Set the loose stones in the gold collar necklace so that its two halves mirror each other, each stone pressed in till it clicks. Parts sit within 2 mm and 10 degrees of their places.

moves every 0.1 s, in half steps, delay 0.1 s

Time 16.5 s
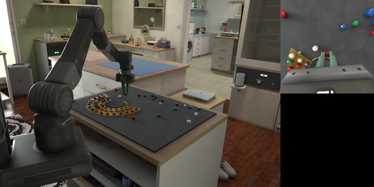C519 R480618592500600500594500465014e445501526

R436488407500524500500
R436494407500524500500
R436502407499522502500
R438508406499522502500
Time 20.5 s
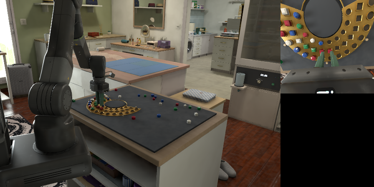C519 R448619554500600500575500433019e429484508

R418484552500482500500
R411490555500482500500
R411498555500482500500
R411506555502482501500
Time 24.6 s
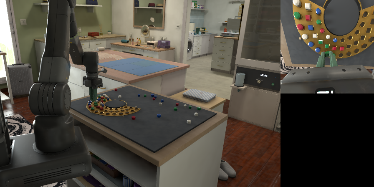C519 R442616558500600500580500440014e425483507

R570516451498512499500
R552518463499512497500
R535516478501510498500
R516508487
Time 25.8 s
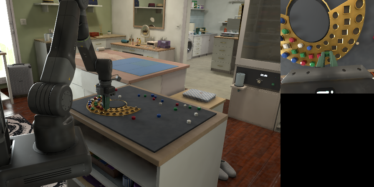C519 R458623548500600500572500431014e435485509

R501516498
R501516498
R501516498
R500518500
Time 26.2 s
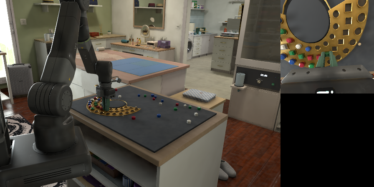C519 R458625547500600500572500431014e435486511

hold
hold
R500510500
R500504500500500500510
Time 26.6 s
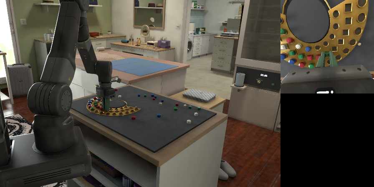C519 R458625547500600500572500431014e435487511

R500502500500500500505
hold
hold
R499502497
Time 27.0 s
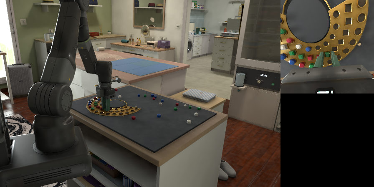C519 R458626548500600500572500431019e435487511

hold
R499498497
R501482498
R506468499
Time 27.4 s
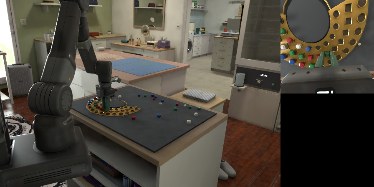C519 R458624548500600500572500431019e435485510

R530470502502510501500
R560482505501518498509
R585490510501522498500
R603490513501524498500
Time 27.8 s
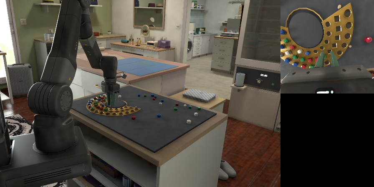C519 R470619549501600501564500423019e441484507

R610490513501526498500
R610492513501526498500
R609494512501524498500
R609496512501524498500
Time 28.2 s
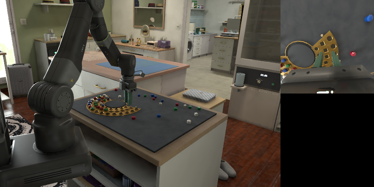C519 R492617552501600501550500413028e451487507

R610498513501526496500
R610498513501526496500
R609500512501524498500
R609502512501524498500
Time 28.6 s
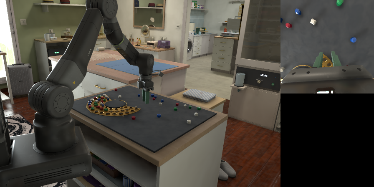C519 R519616556502600501530500405028e467496510

R609504512501526496500
R609506512501526496500
R609508512501524498500
R609508512501524498500
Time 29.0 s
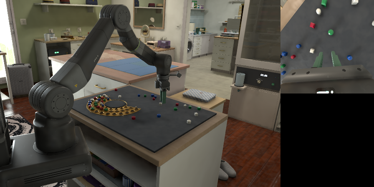C519 R544617559504600500511500401028e480508513

R609510512501526496500
R606512512501526496500
R601512512499524497500
R591512509501522498500
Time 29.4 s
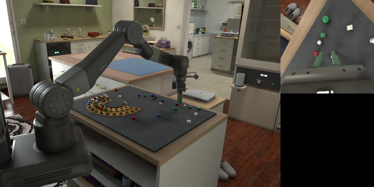C519 R567619562505600499492499400028e493525516

R569512506502520497500
R545510502501518496500
R522504500499510497500
hold
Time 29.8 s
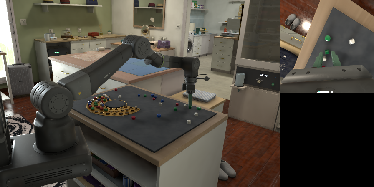C519 R578621563507600498480499402028e499537517

R498500499
hold
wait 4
R497500498
hold
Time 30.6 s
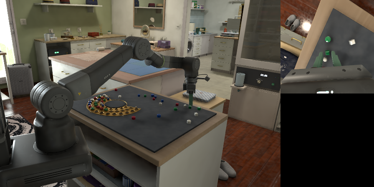C519 R578621564507600498480500402028e499537518

hold
hold
R499514497
R499526497
R499526497
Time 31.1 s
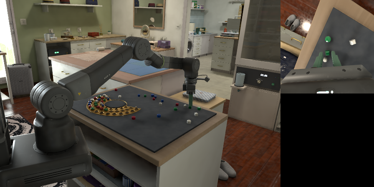C519 R578623564507600498480500402028e499537518

R499514497
hold
hold
R498500499500500500472
hold
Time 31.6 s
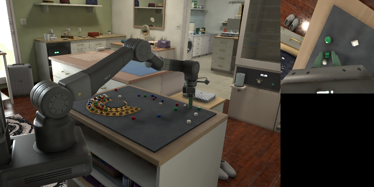C519 R578626563507600498480499402028e500539518

hold
hold
hold
hold
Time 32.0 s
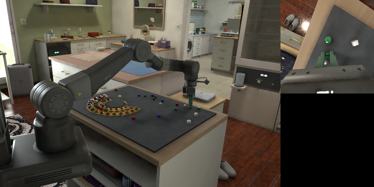C519 R578626564507600498480499402014e500539518

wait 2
R498478496
R493460495
R471464492503506499500
R442480489500510500500
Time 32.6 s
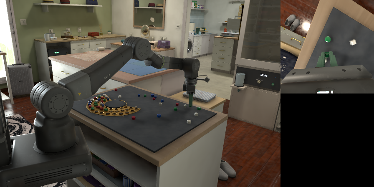C519 R577621563507600498479500402014e497533517

R417484486500512500500
R402486483500514500500
R397488480500514500500
R397490480499514502500
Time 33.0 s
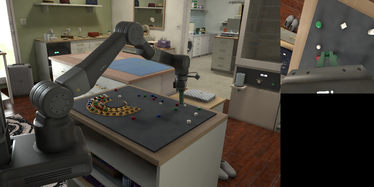C519 R558617560507600498469500405014e486514514

R396492482499514502500
R396494482500514500500
R397496480500514500500
R397498480501514503500
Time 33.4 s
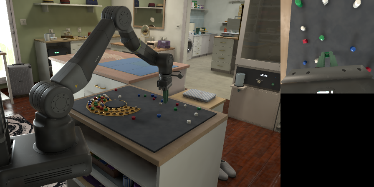C519 R539616557507600497461500408014e476504512

R396500482501514503500
R396500482500514500500
R396502482500512500500
R397504480499512502500
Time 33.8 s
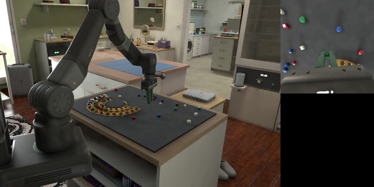C519 R513615553507600497450500413014e460492509

R397506480499514502500
R396508482500514500500
R396508482502514501500
R399510481502514501500
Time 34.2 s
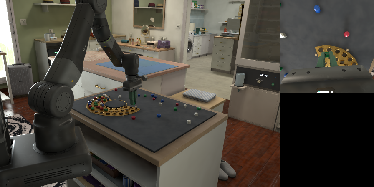C519 R490617549506600496441500419014e448487507

R403512482500514500500
R414514484499512502500
R436512487499512502500
R458510490502510501500
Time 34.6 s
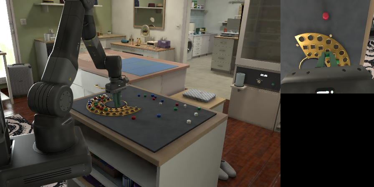C519 R470619546505600495433500425014e439484507

R479506495
R493502495500502500500
hold
R500502500
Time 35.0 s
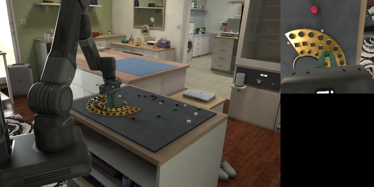C519 R466620545505600495431500428014e437484507

R500504500
R502510501
R502518501
R502522501
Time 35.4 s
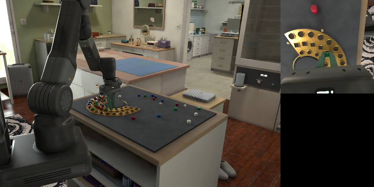C519 R466621545505600495431500428014e438485508

R500518500
R499516497
R499516497
R500516500
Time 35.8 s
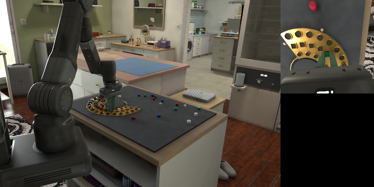C519 R466625545505600495431500428014e438487512

R500518500
hold
hold
R501510498
R501504498500500500510
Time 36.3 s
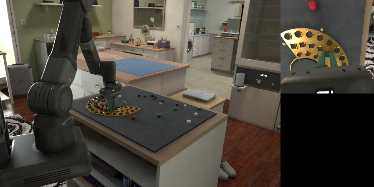C519 R466625545505600495431500428014e439487512

R501504498500500500505
hold
hold
hold
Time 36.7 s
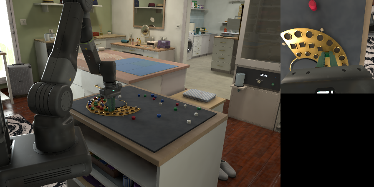C519 R466625545505600495431500428018e439487512

hold
R499496497
R498480499
R503466499500498500500
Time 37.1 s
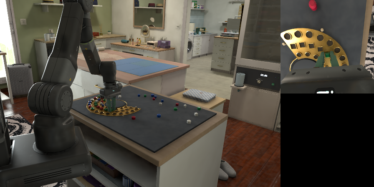C519 R466625545505600495431500428019e439487512

R524470507502492501500
R551480518502488501509
R573486528502486501500
R585488535502484501500
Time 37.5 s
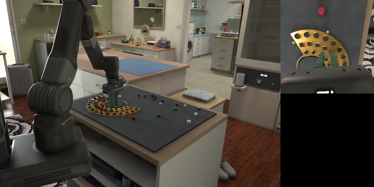C519 R472619548505600496434500424019e441485508

R591490537501482503500
R594492536501482503500
R594496536502482501500
R593500535502482501500
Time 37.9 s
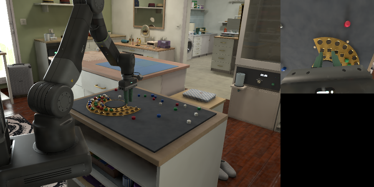C519 R492616556503600497445499417028e451490510

R591504534502482501500
R591506534502484501500
R590510535502484501500
R590514535502482501500
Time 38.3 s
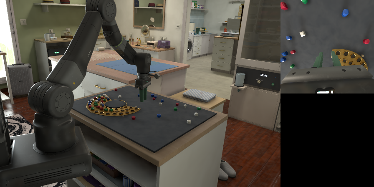C519 R515617565502600498458499409028e466501517

R585516532502482501500
R576516528502484501500
R556514522502486501500
R535512512503488499500
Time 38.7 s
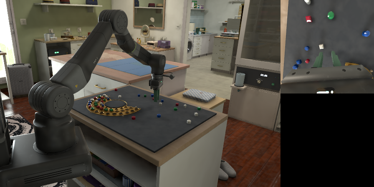C519 R531620572500600499469499405028e474511520

R517506504503494499500
hold
hold
hold
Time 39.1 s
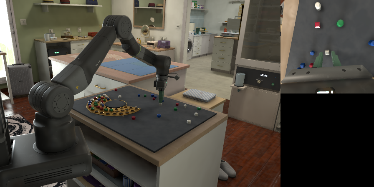C519 R536622574500600500474500403028e478515522

R497514498
R496528499
R497526498
R498514499
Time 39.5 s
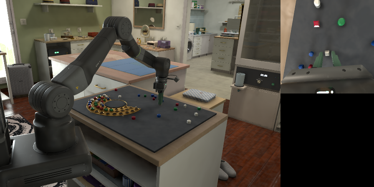C519 R536625574500600500474500403028e478516522

R499504497
hold
R499500497500500500472
hold
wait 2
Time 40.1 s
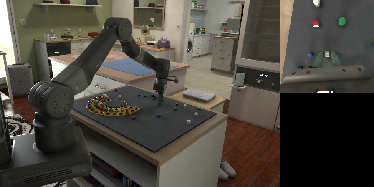C519 R536626574500600500474500403028e478517523

hold
hold
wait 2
R499480497
R495460497500498500500
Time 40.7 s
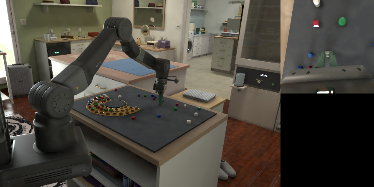C519 R536625574500600500474500403014e478516522

R476462488500486500500
R454476478500474500500
R435482467500466500500
R422484461500464500500
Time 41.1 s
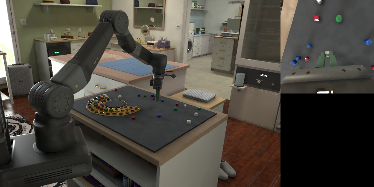C519 R527618570500600500491500400014e472506518

R418488460500464500500
R417490462499462502500
R417494462499462502500
R416498459500464500500
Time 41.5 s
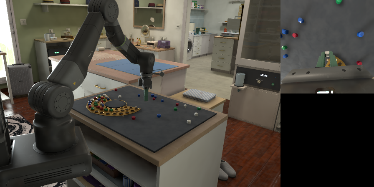C519 R509616562500600500520500402014e461495513

R416500459500464500500
R415504461500464500500
R418508460499464502500
R420512461499464502500
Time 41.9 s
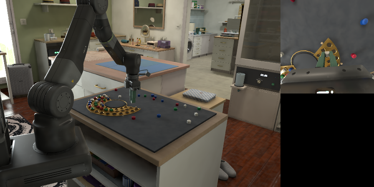C519 R492616554500600500543500410014e454490509

R423514464500464500500
R431516467500464500500
R448514474500468500500
R466512482502476501500
